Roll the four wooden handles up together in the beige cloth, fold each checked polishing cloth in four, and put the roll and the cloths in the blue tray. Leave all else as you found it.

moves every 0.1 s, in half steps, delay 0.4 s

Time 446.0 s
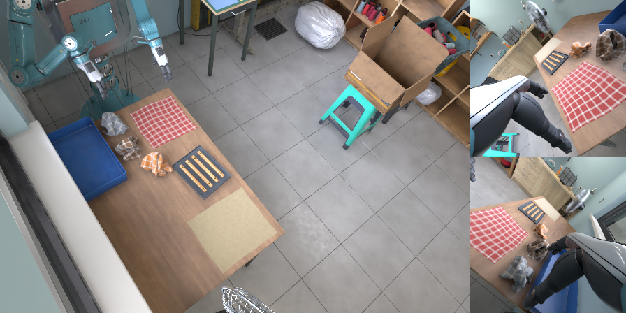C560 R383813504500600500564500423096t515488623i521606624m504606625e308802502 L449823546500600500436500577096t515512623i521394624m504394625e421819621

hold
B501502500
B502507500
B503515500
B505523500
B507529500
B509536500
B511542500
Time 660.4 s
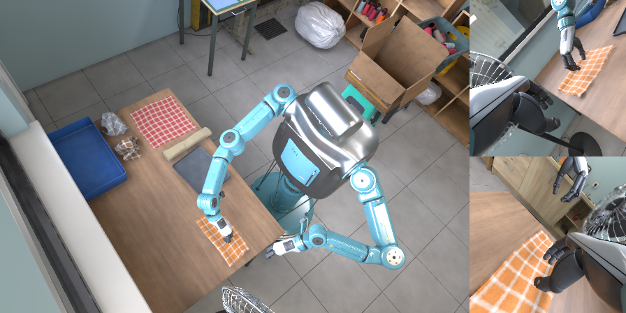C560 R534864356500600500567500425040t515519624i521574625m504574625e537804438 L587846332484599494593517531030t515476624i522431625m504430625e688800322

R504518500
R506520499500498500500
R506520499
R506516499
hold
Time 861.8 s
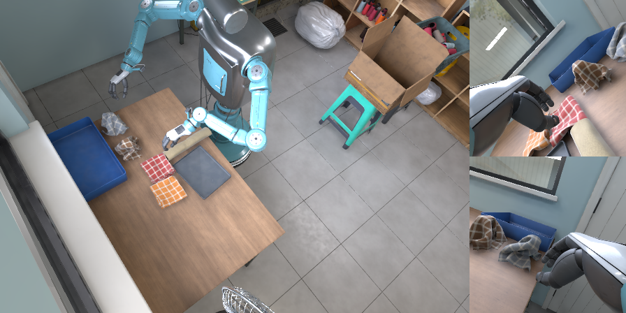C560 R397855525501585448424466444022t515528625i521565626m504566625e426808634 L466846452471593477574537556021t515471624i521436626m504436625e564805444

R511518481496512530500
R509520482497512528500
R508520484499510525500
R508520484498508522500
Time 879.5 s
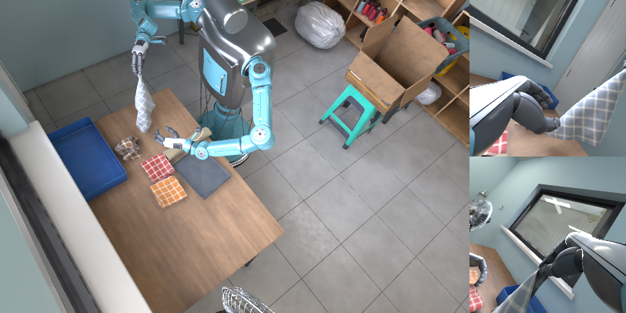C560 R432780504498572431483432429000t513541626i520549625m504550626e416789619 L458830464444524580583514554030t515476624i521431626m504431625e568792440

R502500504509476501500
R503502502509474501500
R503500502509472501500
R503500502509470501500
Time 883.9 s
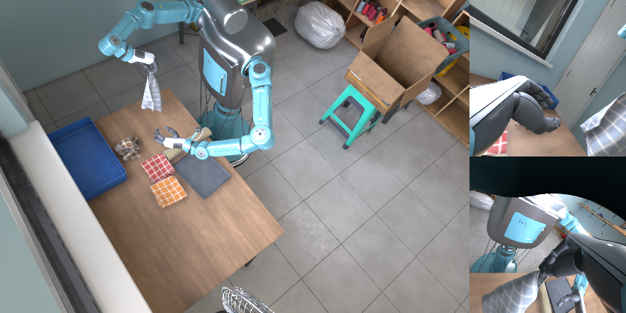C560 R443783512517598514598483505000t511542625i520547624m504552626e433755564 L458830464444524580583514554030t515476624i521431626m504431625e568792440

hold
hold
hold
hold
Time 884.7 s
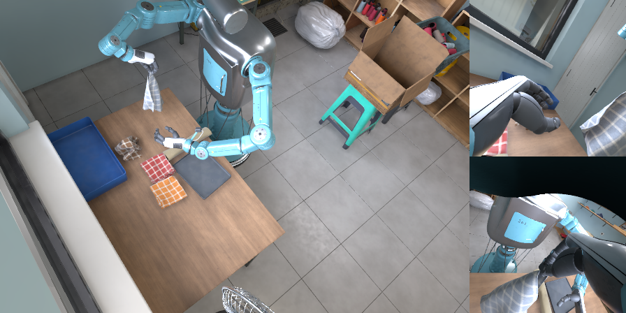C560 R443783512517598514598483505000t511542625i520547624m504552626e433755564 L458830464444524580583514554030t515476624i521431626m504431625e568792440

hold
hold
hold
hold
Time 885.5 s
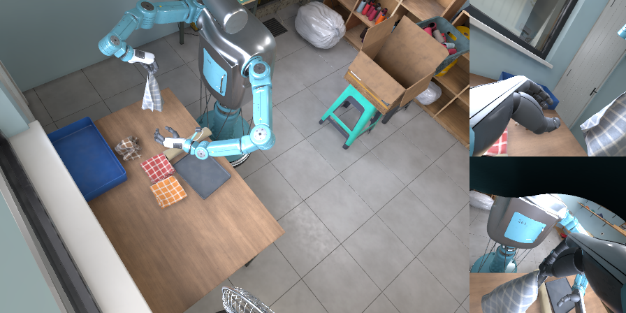C560 R443783512517598514598483505000t511542625i520547624m504552626e433755564 L458830464444524580583514554030t515476624i521431626m504431625e568792440

L485502524493506503500t500498500
L483502532493506503500t501491498i500506498m500503499
L481502535493508503500t500499500i500501500m500501500
L477500542492510505500t501493499i500505499m500502500
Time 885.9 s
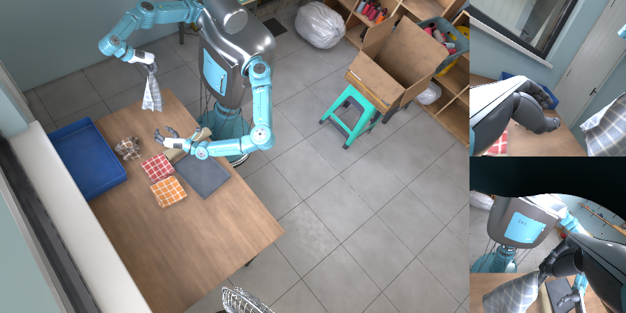C560 R443783512517598514598483505000t511542625i520547624m504552626e433755564 L458830465445524580584514553030t515476624i521431626m504431625e567792440

L474502547490510505500t500502501i500499501
L475502548490510505500t500497500i500502500
L476502547491512504500t501490497i500507498m500504499
L476500544492510505500t500501500i500499500m500501500
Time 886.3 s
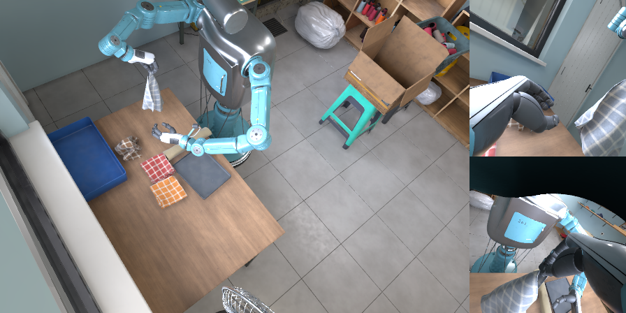C560 R443783512517598514598483505000t511542625i520547624m504552626e433755564 L454830473449527582586519547022t515471624i521435625m504433625e563794440

L479500539492508505500
L482502534493508503500t499507502
L486502527493506503500
L492502516
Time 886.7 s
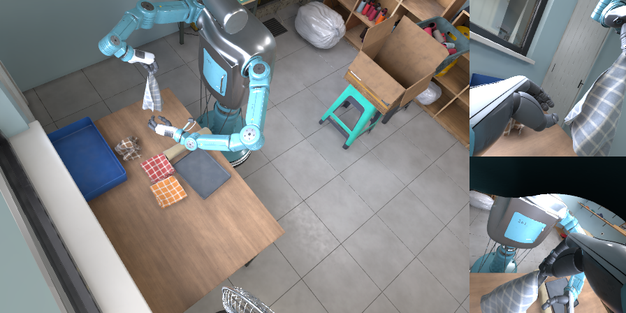C560 R443783512517598514598483505000t511542625i520547624m504552626e433755564 L448831483455531584589526539012t516465622i521439624m504436625e556796441

hold
hold
hold
L497504505
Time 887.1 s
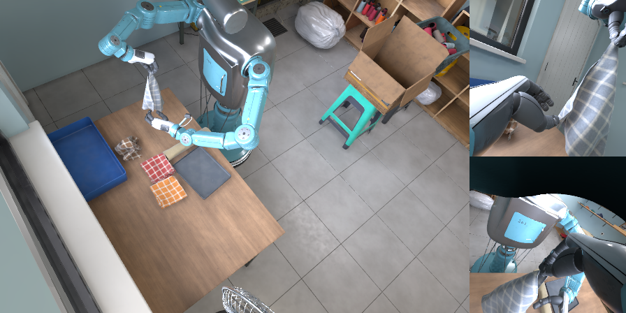C560 R443783512517598514598483505000t511542625i520547624m504552626e433755564 L446831489457533584590529534022t515472624i521435625m504435625e552798442

L494508513
L492512521
L490514524501502498500
L490514524
L487510525500500500500
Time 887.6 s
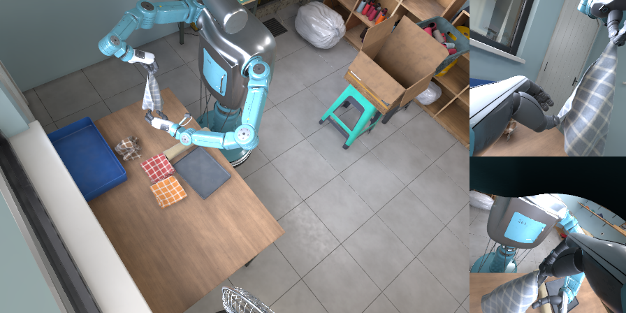C560 R443783512517598514598483505000t511542625i520547624m504552626e433755564 L445832490457533584590529534022t515472624i521435625m504435625e551799442

L488508523
L491506518
L494502510
hold
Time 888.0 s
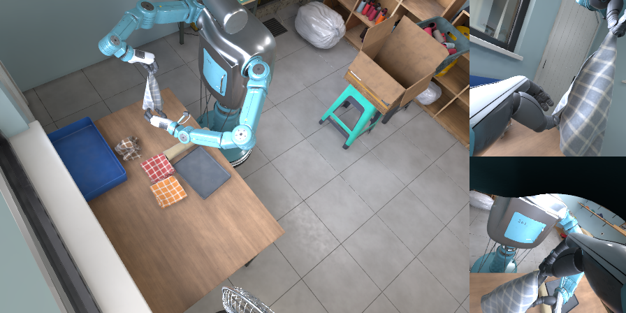C560 R443783512517598514598483505000t511542625i520547624m504552626e433755564 L443835495458533585590528533022t515472624i521435625m504435625e548803444

hold
hold
Lt500494500i500504500m500504500
hold
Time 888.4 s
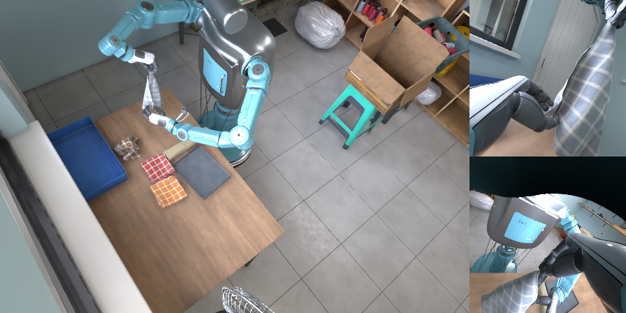C560 R443783512517598514598483505000t511542625i520547624m504552626e433755564 L441836498458533585590528533022t515472624i521435625m504435625e547805445

Lt500494500i500505500m500504500
Lt500495500i500505500m500504500
Lt500495500i500505500m500504500
Lt500495500i500505500m500504500
Lt500495500i500505500m500504500
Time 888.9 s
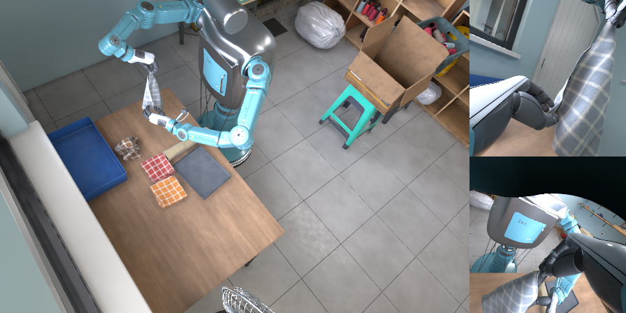C560 R443783512517598514598483505000t511542625i520547624m504552626e433755564 L441836498458533585590528533013t515466625i521439625m504439625e547805445

Lt500495500i500505500m500504500
Lt500494500i500505500m500505500
Lt500494499i500506499m500505500
Lt500493499i500507498m500505500
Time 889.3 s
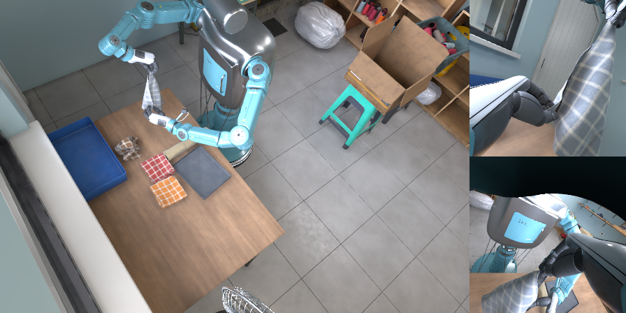C560 R443783512517598514598483505000t511542625i520547624m504552626e433755564 L441836498458533585590528533001t515461625i521445626m504444625e547805445

Lt500498499i499504499m500505500
Lt500493498i499506498m500502499
Lt501485495i498511496m500504497
Lt502477491i498515494m500505496
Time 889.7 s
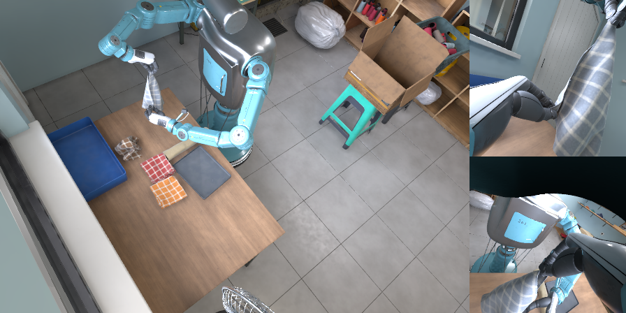C560 R443783512517598514598483505000t511542625i520547624m504552626e433755564 L441836498458533585590529533000t515459626i522447626m504449626e547805445

Lt502475490i498516493m501507496
hold
hold
Lt504477491m500506497
hold
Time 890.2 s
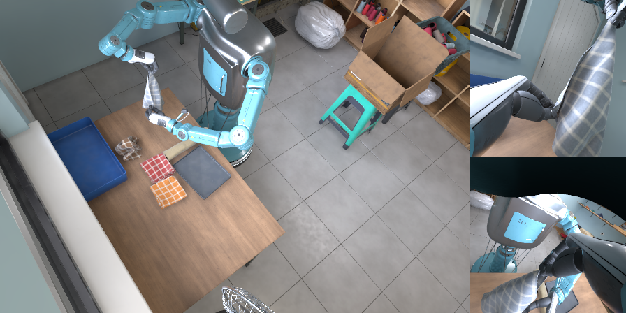C560 R443783512517598514598483505000t511542625i520547624m504552626e433755564 L441836498458533585590529533000t514458625i520448626m504450625e547805445

hold
hold
hold
hold
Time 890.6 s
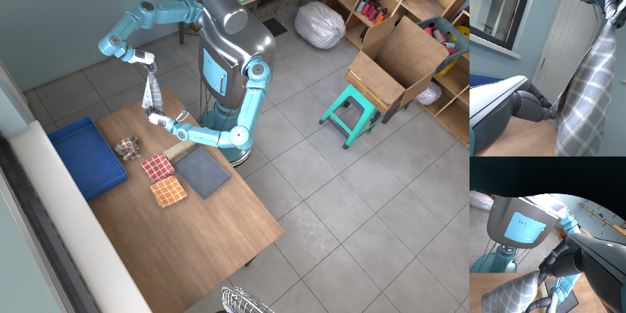C560 R443783512517598514598483505000t511542625i520547624m504552626e433755564 L441836498458533585590529533000t513458625i517447626m504450625e547805445

hold
hold
hold
hold
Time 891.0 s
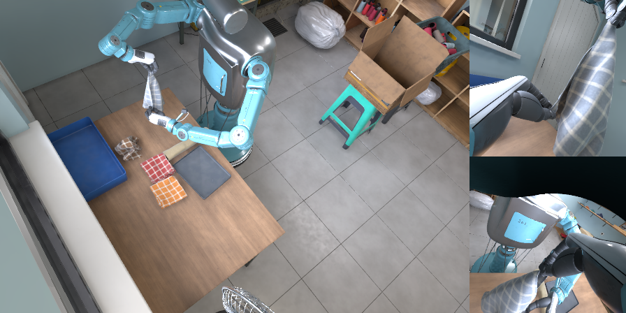C560 R443783512517598514598483505000t511542625i520547624m504552626e433755564 L441836498458533585590529533000t513458625i517447626m504450625e547805445

hold
hold
hold
hold
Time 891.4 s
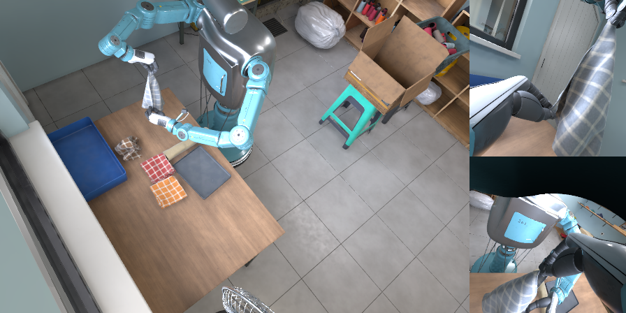C560 R443783512517598514598483505000t511542625i520547624m504552626e433755564 L441836498458533585590529533000t513458625i517447626m504450625e547805445

hold
hold
hold
R495504504 L507492488493496496500
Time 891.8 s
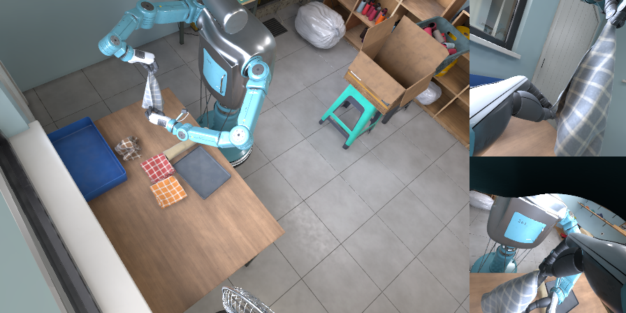C560 R443783512517598514598483505000t511542625i520547624m504552626e433755564 L441836498458533585590529533000t513458625i517447626m504450625e547805445

R492506509500502500500 L512484477488492493500
R490508513500506500500 L514478469485492491500
R487510513500506500500e481510519 L514478469485492491500
R487512513500506500500e480516521 L514476469483490490500
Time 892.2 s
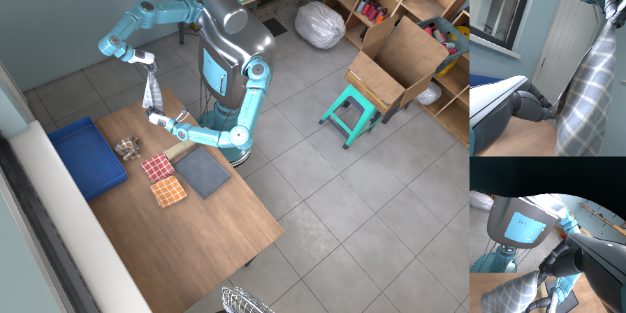C560 R443784512517598514598483505000t511542625i520547624m504552626e433755565 L442835497458535583590528534000t513458625i517447626m504450625e548804445

R488512512500506500500e484510523 L515476467482490487500
R487512513500506500500 L515470467481488486500
R486516515500506500500 L516468470478488487500
R486518515500506500500 L514466473476488485500e519468493
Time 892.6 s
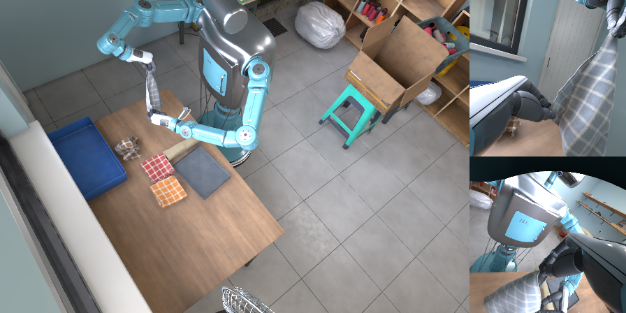C560 R441786515517598514598483501000t511542625i520547624m504552626e429757569 L445831490455548575589526537000t513458625i517447626m504450625e555798442

R486518515500508500500 L510462476474486484500
R487520513500508500500 L508460484474486482500
R487522513500508500500 L505458491472486481500
R487524511500508500500 L500456500471488482500
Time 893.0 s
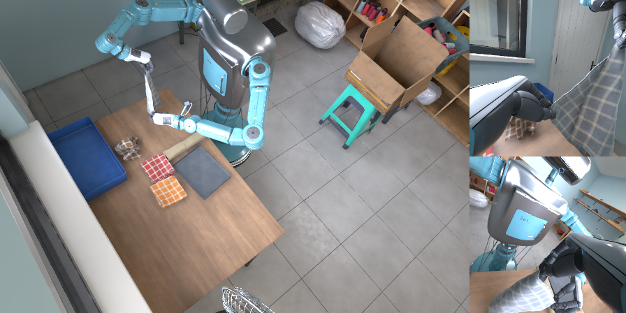C560 R438789518518598513598483496000t511542625i520547624m504552626e426758574 L448825483454564562588523541000t513458625i517447626m504450625e559791439

R487524511500508500500 L498456503471492482500
R489524510500510500500 L497458505471494482500
R490524508500510500500 L497458505471494482500
R490524508500508500500 L499458506471494482500e456442511
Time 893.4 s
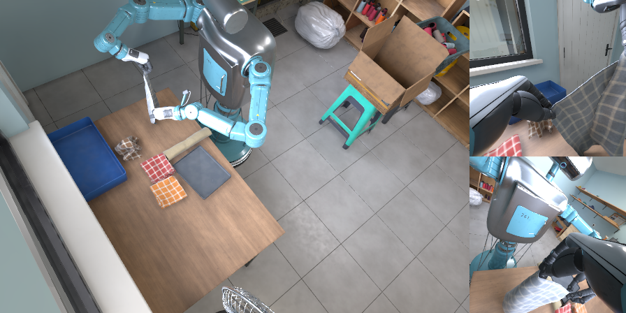C560 R435794521519598512598483489000t512542625i520547624m504551626e422761579 L449815480459582541587520546000t513458625i517447626m504451625e557783439

R491522506500506500500 L499460506473494483500
R492520505500506500500 L499464506476494485500
R492522505500508500500 L499466506478496487500
R495520504500506500500 L497468505479496488500
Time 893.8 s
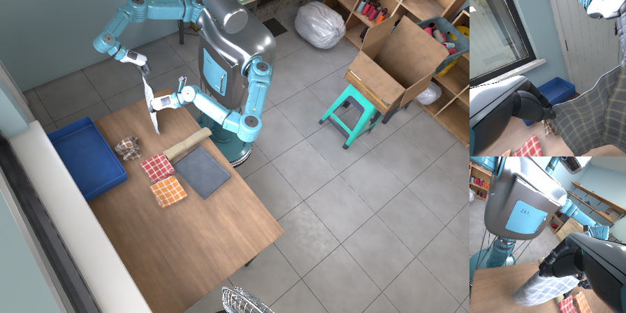C560 R433799522519598511597483484000t512542625i520547624m504551626e420763584 L449808480468592523587519545000t513458625i517447626m504451624e548772440

R495518504500506500500 L497470505481496489500
R496516502500506500500 L500474504483496490500
R496516502500504500500e498500508 L500476504486496492500
L498484503491498495500
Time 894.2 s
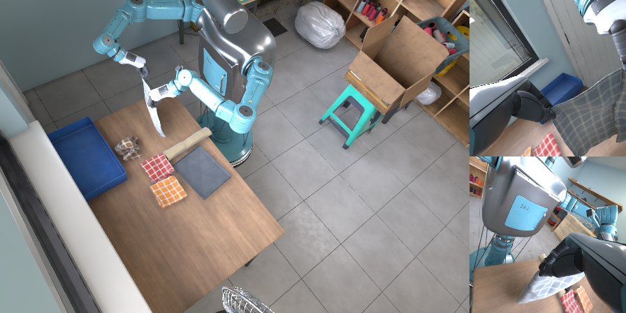C560 R431804523520598510596483479000t512542625i520547624m504551626e419766586 L449801481477597506587518545000t513458625i517447626m504451624e540762443

hold
hold
hold
R500500500
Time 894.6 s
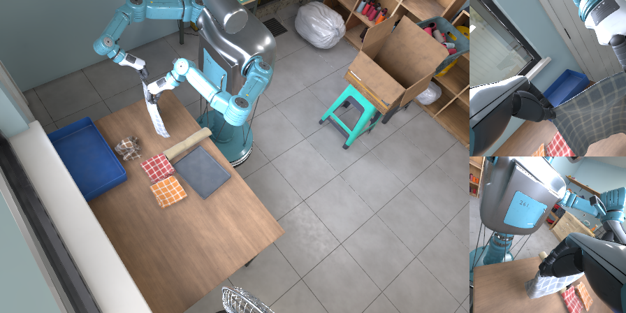C560 R431807524520598509596483476000t512542625i520547624m504551626e418766588 L449796481483598495587517546000t513458625i517447626m504451624e535757447

R499500502500504500500t505522492i500489495m500492496 L500498500498502499500
R497496505503512499500t504508497i501501500m500501498 L498492503494504494500
R494492510504518498500t504491499i501515501m500513500 L496488507491508492500
R490492513504520498500t505487500i502519502m501513500 L497486510491510492500
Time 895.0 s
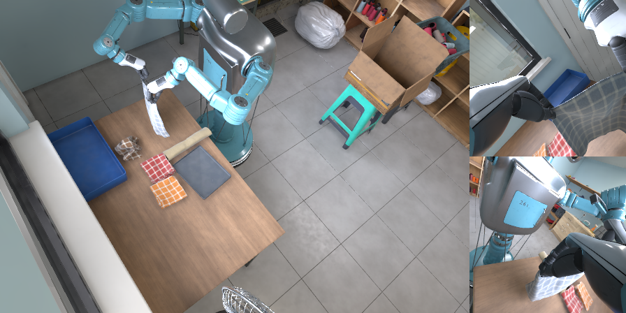C560 R431806524520598509596483476000t512542625i520547624m504551626e418766588 L449796481483598495587517546000t513458625i517447626m504451624e535757447

R491494511505520499500t505481499i502521500m501515499 L496486507491510492500
R494494510507520497500m500508499 L496486507489510491500
R493494512505520496500t500494500i501504500m500503500e494512529 L495488509490510489500e487476518
R491494511504522498500t499500500 L495488509490510489500e487474518
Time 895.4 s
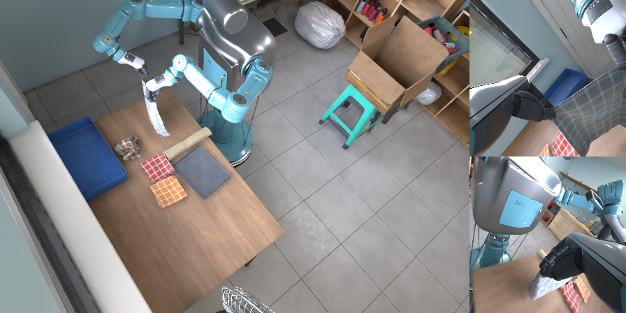C560 R429805526522597509592482465008t514536624i520558625m504561626e417766592 L449794482487599491590515540000t513458625i517447626m504451624e533754448

R490496513504524498500 L495488509487510490500e486482515
R491498511507524497500t500501500 L496488507487512490500
R491498511507524497500 L495488509488512488500
R491498511506526494500 L495490509488512488500
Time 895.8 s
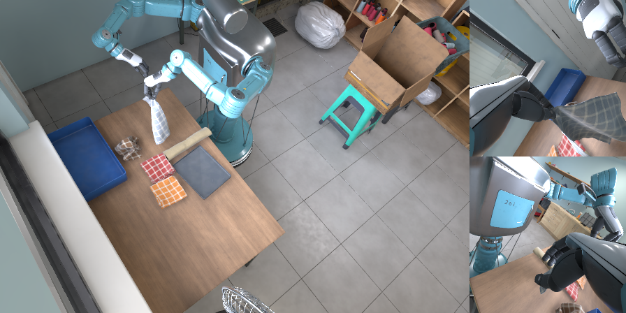C560 R428804528526596509585482451030t515524624i522569626m504568625e416767598 L448791484494598484594511532000t513458625i517447626m504451624e530750451

R491502511505526491500 L494490510489510491500
R491506511507526488500 L495492509490510494500
R489508510507528485500 L496494507491508495500
R488512512508528484500e500524535 L496494507494508494500
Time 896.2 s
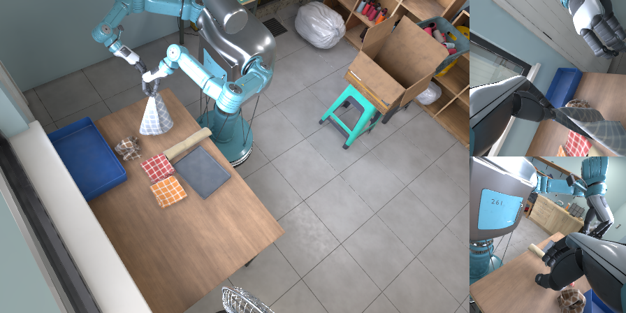C560 R426803530530595508574482435028t515525624i522569626m504568626e415767605 L447789485500597475597506523000t513458625i517447626m504451624e527747455

R488518512508528484500 L497492510494510494500
R488522512508530484500 L497492510493510496500
R488524512506530483500 L495494509491508495500
R490528513507532481500 L495494509492510493500
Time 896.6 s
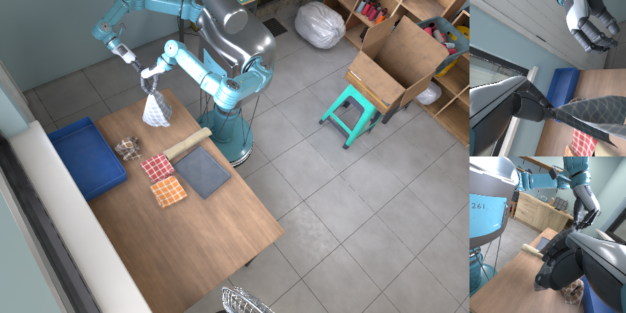C560 R425805533541591506557480421028t515525624i522569626m504568626e415770612 L446787486503595469599503516000t513458625i517447626m504451624e525745457

R488530512509532482500e504530535 L495494509492510493500
R490532513509532482500 L495494509491510495500
R491532511508532484500 L495496509491510495500
R492530509508532484500 L498496508492510493500
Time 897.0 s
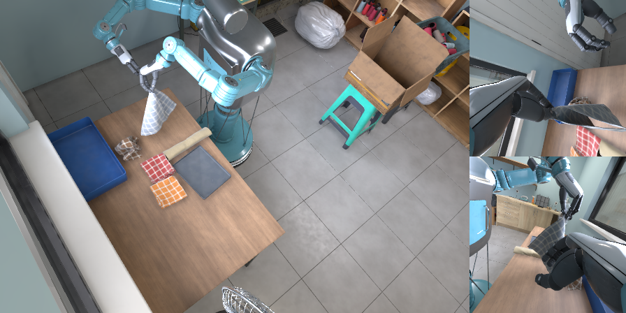C560 R423810535553585500535478409028t515525624i522569626m504568626e416775620 L445785488504593463600499509000t513458625i517448626m504451624e523744459

R493530508509532482500 L498496508492510493500
R494528506507532481500 L496496507491510495500
R495528504504532481500 L497498505491510495500
R498524503500530481500 L497498505493508496500
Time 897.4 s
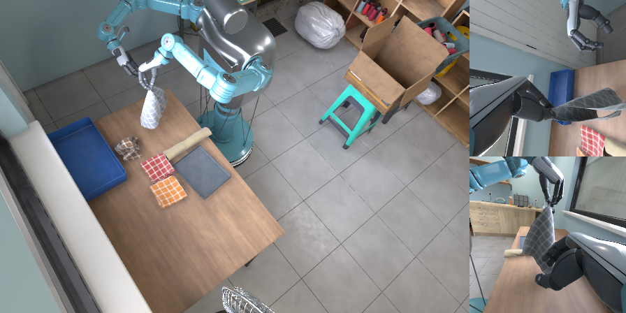C560 R421816537563577491509481402028t515525624i522569626m504568626e417780628 L445784490505590458600495502000t513458625i517448626m504451624e521743462

R498522503495528481500e515526533 L497498505495506497500
R498522503494528482500e517530534 L497498505495506497500
R499520502493528481500e518530532 L498498503493506496500
R500518500491526483500e517528529 L498500503493506496500
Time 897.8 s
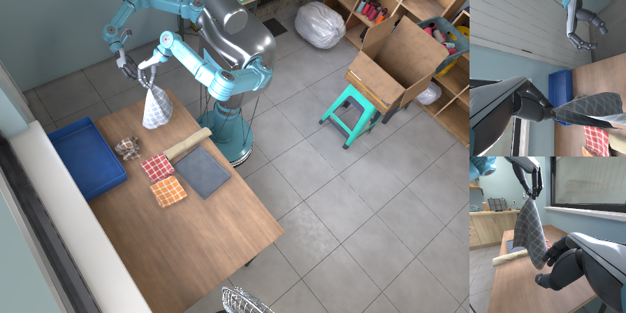C560 R420822537570568478484485402028t515525624i522569626m504568626e419783635 L444784491506588452599491495000t513458625i517448626m504451624e519742464

R500518500493526484500e518526528 L498500503495506497500
R500518500493524484500e518526525 L500500504495506497500
R501516498493522484500e516524519 L500498504495506497500
R501516498492522486500e518524520 L498500503497504498500
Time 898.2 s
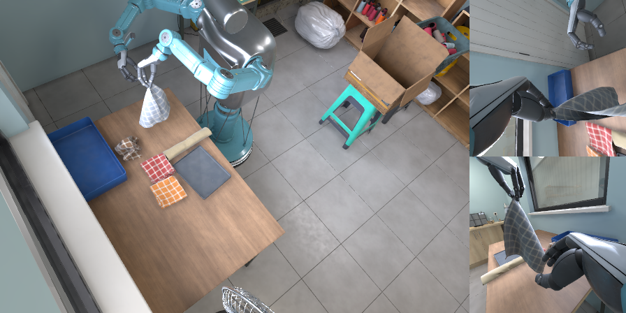C560 R420826537572557460462484409028t515525624i522569626m504568626e423789641 L443783491506585448599488492000t513458625i517448626m504451624e518741465

R501516498492522486500e517524518 L498500503497504498500
R502514497494520487500e517524515 L499500502495504497500
R500514496496520488500e516526512 L499498502495504497500
R502512497494518487500e517526510 L499498502497504498500
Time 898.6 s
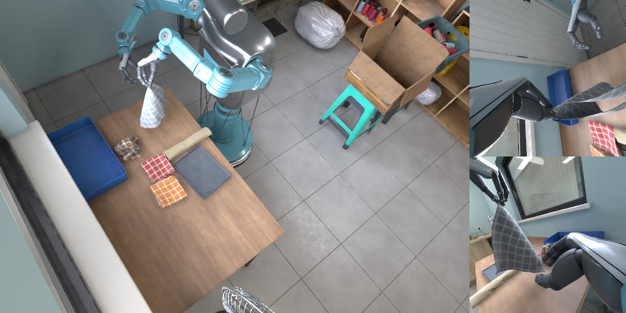C560 R420829536570546445445485418028t515525624i522569626m504568626e427795646 L443783492505583445598486488000t513458625i517448626m504451624e518741466

R503512495494518487500e517528510 L499500502497504498500
R503510495495516490500e518528509 L499500502497504498500
R505512496495516490500e520530510 L499500502497504498500
R505510496495516490500e521530508 L499500502497504498500
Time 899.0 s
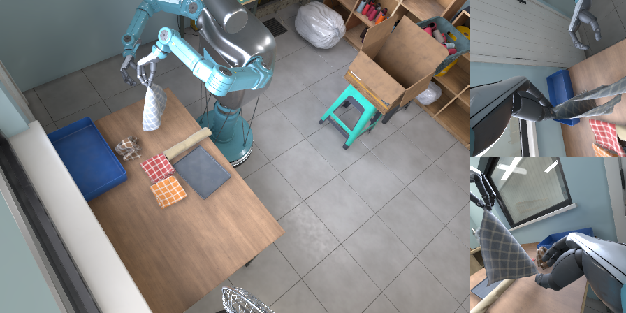C560 R420831535565537433432488427028t515525624i522569626m504568626e430800649 L443783492505581442598484486000t513458625i517448626m504451624e517740467

R503510495496512491500e517526506
Re510514503
R500500500500502500500
hold
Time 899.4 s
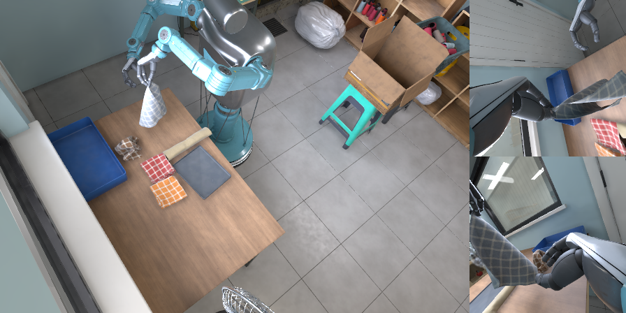C560 R421833534559529424423491437028t515525624i522569626m504568626e435806651 L443783493505580440597482483000t513458625i517448626m504451624e516740468

R500500500500500500500
hold
hold
hold
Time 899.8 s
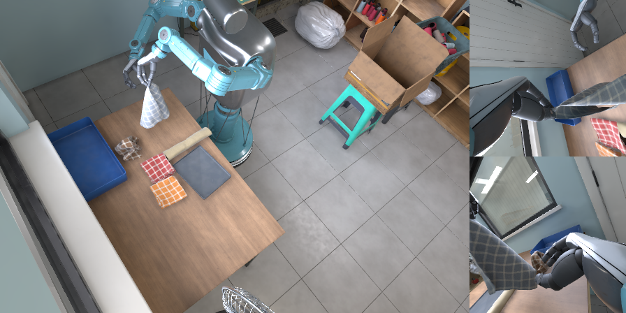C560 R420834533557528423421492439028t515525624i522569626m504568626e436808651 L443783493505579440597481483000t513458625i517448626m504451624e516740468

hold
hold
hold
hold
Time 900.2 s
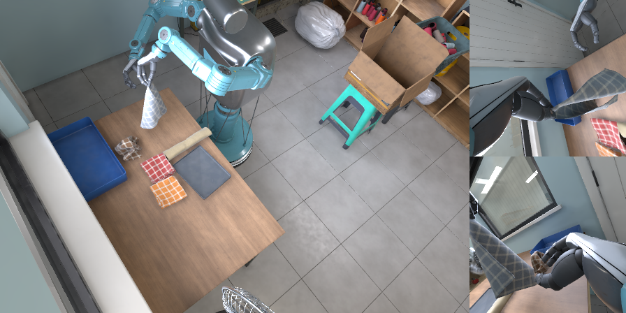C560 R420834533557528423421492439028t515525624i522569626m504568626e436808651 L443783493505580440597481483000t513458625i517448626m504451624e516740468

hold
hold
hold
hold
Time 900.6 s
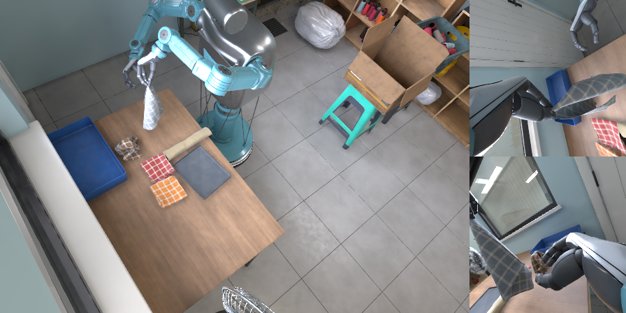C560 R420834533557528423421492439028t515525624i522569626m504568626e436808651 L443783493505580440597481483000t513458625i517448626m504451624e516740468

hold
hold
hold
hold
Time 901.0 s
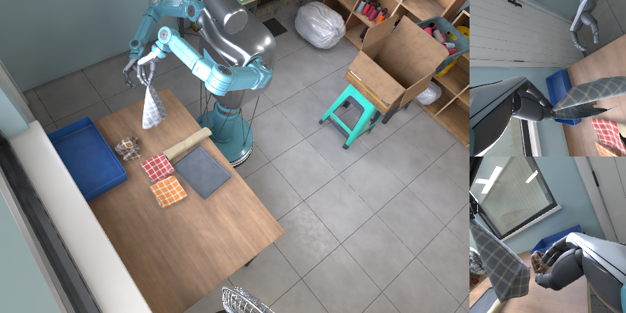C560 R420834533557528423421492439028t515525624i522569626m504568626e436808651 L443783493505580440597481483000t513458625i517448626m504451624e516740468

hold
hold
hold
hold
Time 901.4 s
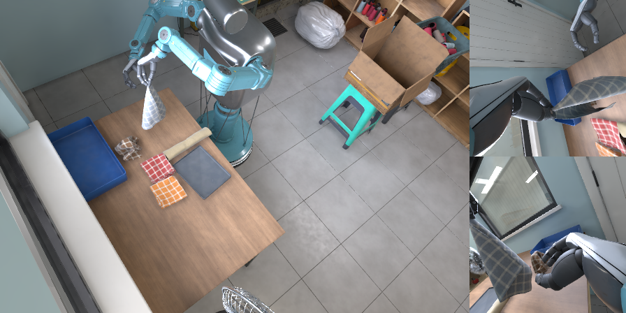C560 R420834533557528423421492439028t515525624i522569626m504568626e436808651 L443783493505580440597481483000t513458625i517448626m504451624e516740468

hold
hold
hold
hold
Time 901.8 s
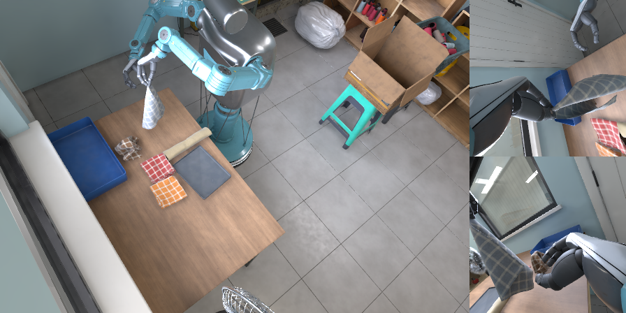C560 R420834533557528423421492439028t515525624i522569626m504568626e436808651 L443783493505580440597481483000t513458625i517448626m504451624e516740468

hold
hold
hold
hold
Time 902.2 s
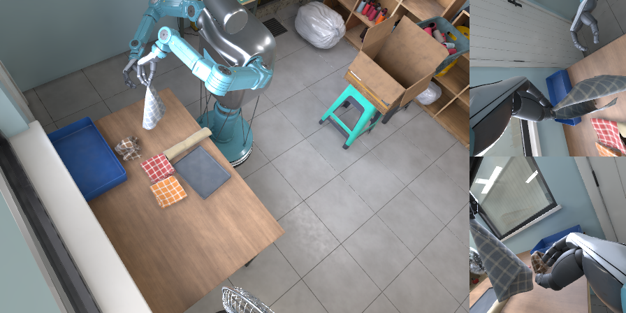C560 R420834533557528423421492439028t515525624i522569626m504568626e436808651 L443783493505580440597481483000t513458625i517448626m504451624e516740468

hold
hold
hold
hold
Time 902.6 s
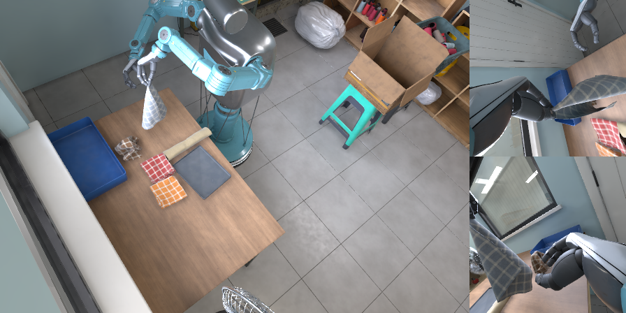C560 R420834533557528423421492439028t515525624i522569626m504568626e436808651 L443783493505580440597481483000t513458625i517448626m504451624e516740468

hold
hold
hold
hold
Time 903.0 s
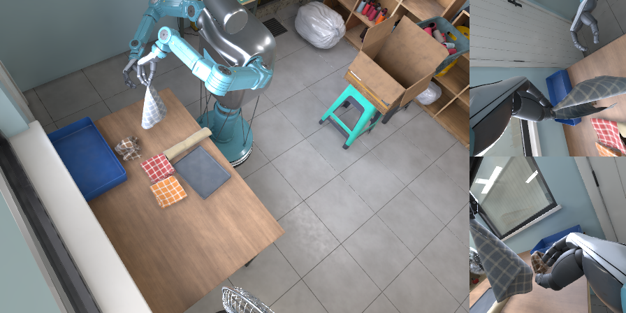C560 R420834533557528423421492439028t515525624i522569626m504568626e436808651 L443783493505580440597481483000t513458625i517448626m504451624e516740468

hold
hold
hold
hold
